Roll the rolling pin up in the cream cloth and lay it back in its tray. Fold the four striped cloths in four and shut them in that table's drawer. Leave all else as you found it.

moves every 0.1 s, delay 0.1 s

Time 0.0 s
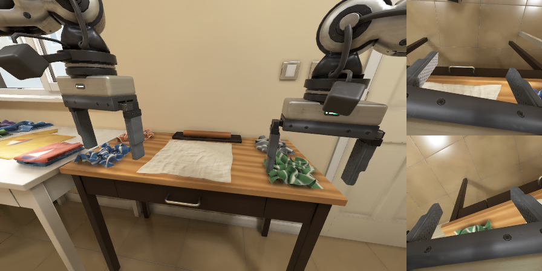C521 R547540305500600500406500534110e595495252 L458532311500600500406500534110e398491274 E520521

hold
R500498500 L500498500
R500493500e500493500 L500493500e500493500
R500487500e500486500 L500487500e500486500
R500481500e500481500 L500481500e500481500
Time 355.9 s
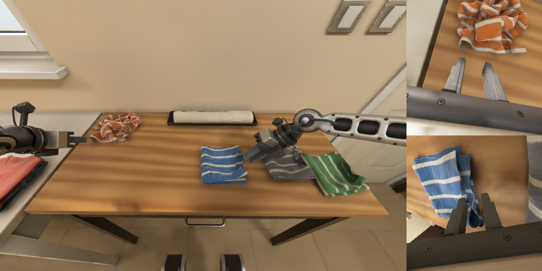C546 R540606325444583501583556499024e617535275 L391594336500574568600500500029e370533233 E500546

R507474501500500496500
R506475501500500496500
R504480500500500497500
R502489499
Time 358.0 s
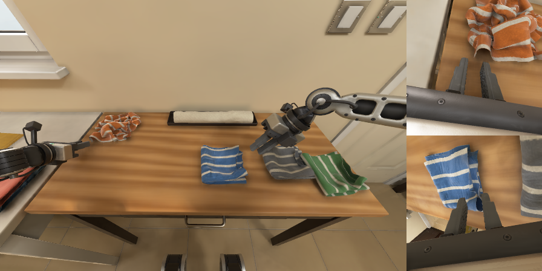C546 R543595325449586501586551500024e619530273 L382609346508559580600500490022e371535242 E500546

L501506515e503510512
Re500497502 L501504516e503508512
L501503514e503505511
R500499501 L501502511e503505510
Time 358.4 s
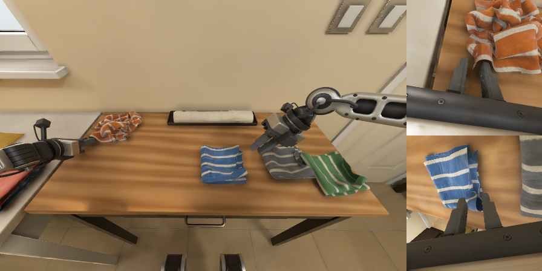C546 R543594325449586501586551500024e619530273 L382611353508559581600500490022e372539248 E500546

L500502507
L500501504
hold
L500499500
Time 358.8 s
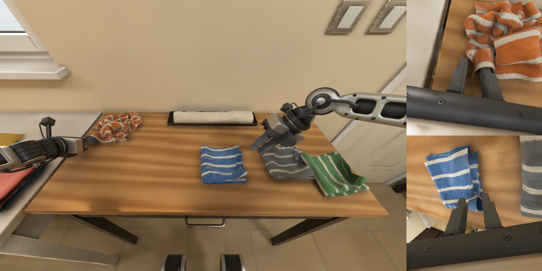C546 R543595325449586501586551500024e619529273 L383612355508559581600500490022e373540251 E500546

L500499500500500500493
hold
hold
L500500500500500500494
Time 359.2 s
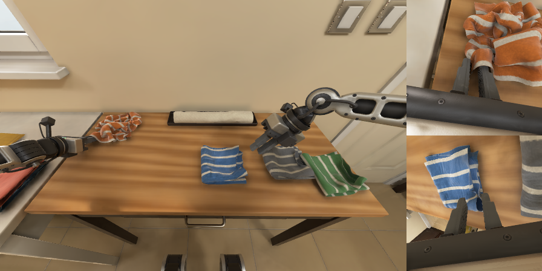C546 R543595325449586501586551500024e619529273 L382612355508559581600500490015e373540251 E500546

hold
L500500500500500500495
hold
hold
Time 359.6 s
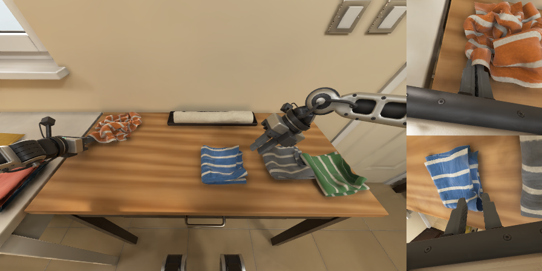C546 R543595325449586501586551500024e619529273 L382612355508559581600500490002e373540251 E500546

hold
R499498500501498500500 L501496501498501501500
R498495500502497501500 L502492501496501501500
R498493501502496502503 L502490501496501501500
R498493501503495502500 L503490501495501501500
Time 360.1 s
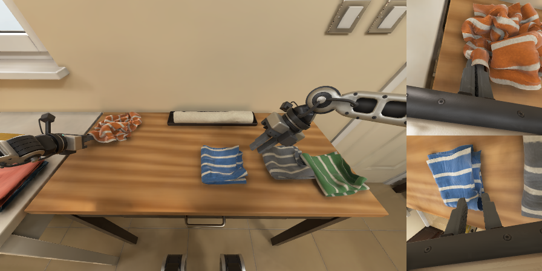C546 R543593325447585501585552504027e619529273 L383609356508562578599501489002e373534254 E500546

R497492500503495502500e499500499 L502487502494501502500e503478509
R497492500503495502500e501501499 L500485502494501502500e503481506
R497490501505493502500e500499499 L501483501492502502500e502485502
R496487502506491503500 L502476502490503503500e500492498
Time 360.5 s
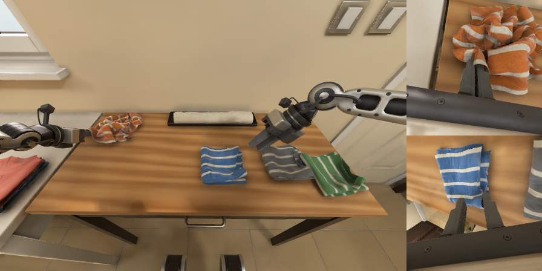C546 R541590325445584501583554513027e619530273 L383604356508568573599502488002e374528256 E500546

R494483502507490503503 L504472501489503504500e499496496
R493483502507489503500 L504470500490503504500e499498497
R492485502507489504500 L504470500491503504500e500499500
R491486502508490505500 L504470499492503504500e500500500
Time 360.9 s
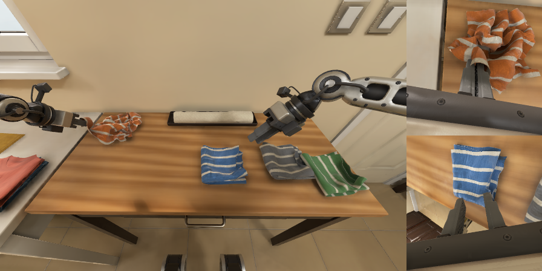C546 R539583326441581500577556532030e619528273 L385591357506579561598506482002e374524255 E500546

R489485502508491505500 L506468498493505505500e501497503
R487485503508491505500 L507466497493507506500e502494505
R485484504509490505500 L508464497493508506500
R484484503509490505500 L509464497493509507500
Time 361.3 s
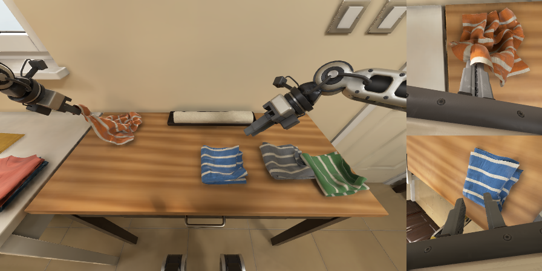C546 R534576327435576501566556550030e618528274 L387576356504586551596511473002e374523256 E500546

R482484503509490506503 L510462497494511507500
R481485504510490507500 L511461496494512507500
R480485504510491506500 L512462496494512507500
R479485504509491506500 L512463496495513507500
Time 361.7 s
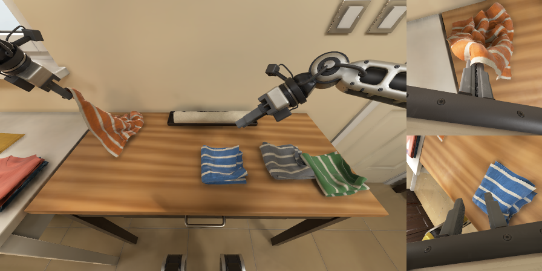C546 R525569329428570502552553567033e616529277 L392559354503591542588518456002e376518259 E500546

R479486503509491506500 L512463495496513506500e508482508
R479487503510491506500 L513465495496513506500e509481508
R479487504510492506500 L514466496496513506500e510482509
R479489504509493505500 L513469496497512506500e510484508
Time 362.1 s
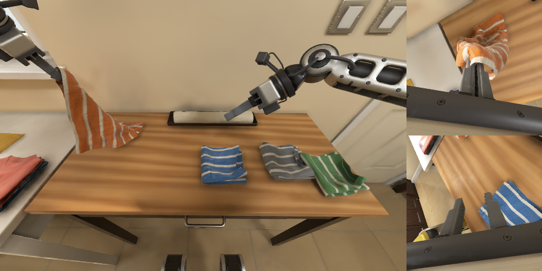C546 R516563331422563501538546581033e613530281 L398543352501593536575523438002e380510263 E500546

R479490503509493505500 L513470495498512506500
R479491502509493505500 L515471494499513506500
R477492503510494504500 L517471493499514505500
R475492504510494504500 L518472492498514505500
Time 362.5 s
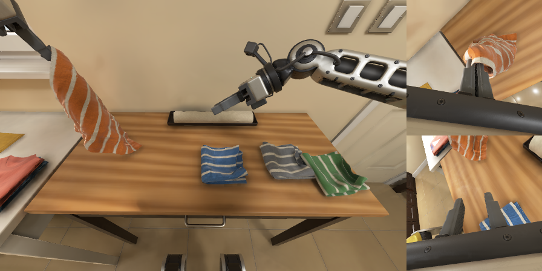C546 R507558332418557501525536590033e608531286 L404529350499594533559527424002e384503266 E500546

R474492503510494505500 L520472490498515505500
R474493503510494505500 L521473489499515505500
R473493503510494504503 L522473488499515505500
R472493503510495504500 L522474488499516505500
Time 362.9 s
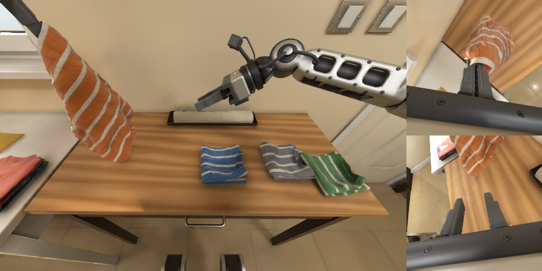C546 R495555333414551501514523596033e602533291 L413517345499595531538529412002e388497268 E500546

R474494503510495504500e484501511 L521476488499515504500
R476494502509495504500e483501511 L520478488499514504500
R477494502508496504500e485503509 L519480489499513504500
R479495503507497503500 L517482491499512503500
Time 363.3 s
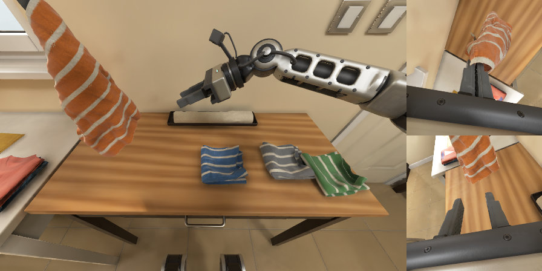C546 R482552335411545501505508600036e593534297 L423506339500595530513530405002e393491269 E500546

R483496502506497503500 L514484492499510502500
R487497501505497502500 L511488494500508502500
R491498501503498501500 L508492496500505502500
hold
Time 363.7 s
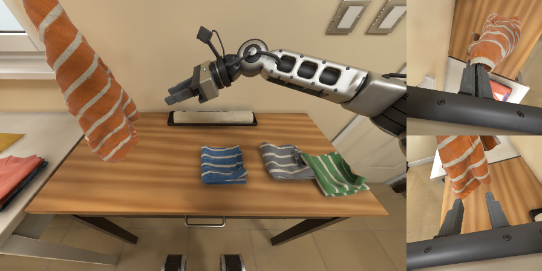C546 R476550335409542500500500600036e588536300 L428500336500596529500529404002e396488269 E500546

hold
L499500500
hold
hold
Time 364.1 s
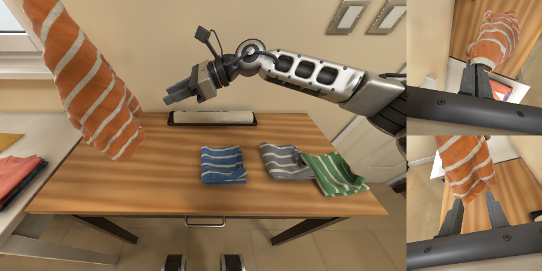C546 R476550335409542500501500600036e588536300 L429500336500596529500529404002e396488269 E500546

hold
hold
hold
hold
